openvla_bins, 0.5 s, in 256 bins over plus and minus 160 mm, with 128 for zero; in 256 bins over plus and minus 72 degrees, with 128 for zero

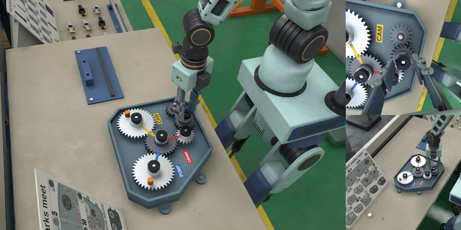R 39 -16 980, -7 65 76, 71 -50 49, 40. Base. Camera 828, 7 -65 -75

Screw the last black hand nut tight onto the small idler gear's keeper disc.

128 128 128 128 128 128 34 128 128 128
